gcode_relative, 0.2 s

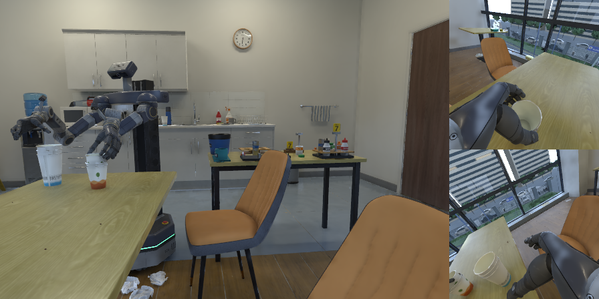R 683 83 963, 15 84 -52, 98 -18 -1, 96, tips 15 -12 123, 21 106 124, 4 106 125, -13 107 122, -28 104 102. L 681 497 890, 68 -9 -73, -14 -99 0, 77, tips 15 -1 124, 21 -94 125, 4 -92 126, -12 -88 122, -28 -90 109. Base. Camera 1344 1377 1022, -89 -44 -13, -44 90 -1

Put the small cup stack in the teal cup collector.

T2 G91 G1 X-9.6 Y1.3 Z14.0 A-0.2 B-0.4 C0.0 S96.0
T2 M100 (thumb) 0.0 6.7 -1.0
T2 M100 (index) 0.0 -3.4 0.0
T2 M100 (middle) 0.0 -7.4 0.0
T2 M100 (ring) 0.0 -9.4 0.0
T2 M100 (little) -0.2 -3.4 -1.6
